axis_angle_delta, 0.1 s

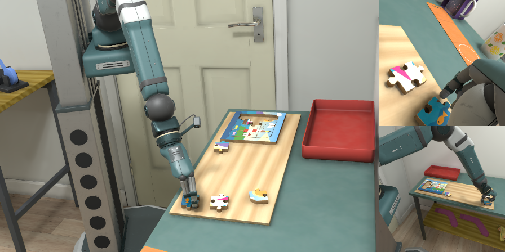R 279 -628 31, 13 1 -99, 14 -99 1, 37, tips 15 11 124, 15 83 125, 6 44 74. Camera 304 -1659 699, -1 91 -42, 99 -4 -10

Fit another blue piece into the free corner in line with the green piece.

position: 0.0 0.0 -0.6; gripper: 3.1; thumb: 0.0 0.4 0.0; index: 0.0 -0.5 0.0; middle: 0.0 0.0 0.0
